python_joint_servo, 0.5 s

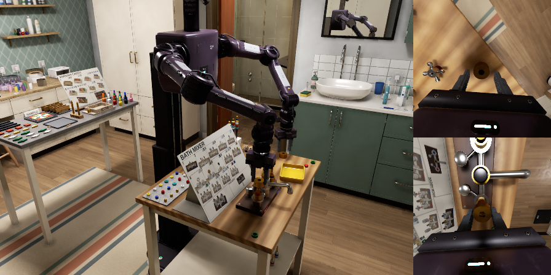R joints 79 35 -108 84 -64 -6 -136, 494 -184 141, 0 0 -100, 100 8 0, 40. L joints 75 52 -123 83 -44 -4 76, 431 342 50, 0 0 -100, 72 69 -1, 56. Torso joints 923. Base. Camera 888 -1249 814, -48 79 -40, 86 52 -1
right.servo_j([1.385, 0.613, -1.892, 1.470, -1.123, -0.110, -2.369])
right.gripper.move(0.040)
left.servo_j([1.302, 0.900, -2.143, 1.445, -0.773, -0.073, 1.328])
left.gripper.move(0.056)
torso.move(0.923)
base.move(0.000, 0.000, 0.000)

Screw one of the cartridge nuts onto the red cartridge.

right.servo_j([1.385, 0.616, -1.893, 1.467, -1.121, -0.109, -2.374])
right.gripper.move(0.034)
left.servo_j([1.301, 0.897, -2.141, 1.447, -0.776, -0.077, 1.333])
